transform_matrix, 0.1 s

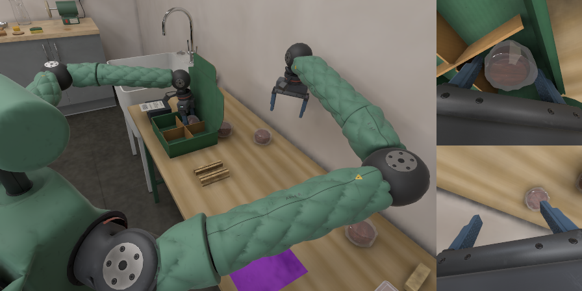R 807 -374 219, 1 0 -100, 0 100 0, 102. L 812 63 44, 4 -17 -99, 98 21 0, 89. Base. Camera -87 -479 702, 73 31 -61, 42 -91 3
right matrix: -1.000 -0.005 0.011 0.807 -0.005 1.000 0.001 -0.374 -0.011 0.001 -1.000 0.219; gripper: 0.102
left matrix: -0.207 0.978 0.038 0.812 0.963 0.211 -0.167 0.063 -0.171 0.002 -0.985 0.044; gripper: 0.089
base: 0.000 0.000 0.000

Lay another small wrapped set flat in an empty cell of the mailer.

right matrix: -0.994 -0.049 0.097 0.825 -0.048 0.999 0.013 -0.351 -0.097 0.008 -0.995 0.189
left matrix: -0.207 0.978 0.039 0.811 0.963 0.211 -0.168 0.071 -0.172 0.003 -0.985 0.083
